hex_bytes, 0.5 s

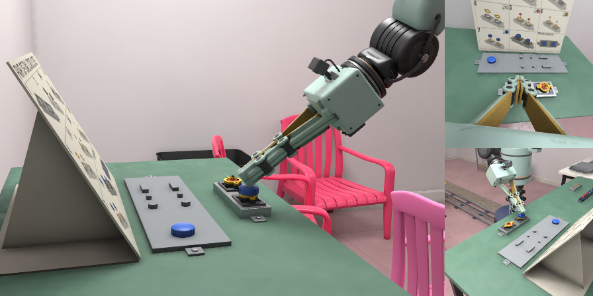R 57 223 860, -75 66 -8, -12 -1 99, 0. Camera 293, 0 21 98, 100 -2 0

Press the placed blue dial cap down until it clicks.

7CD7FF82D800800800FFF
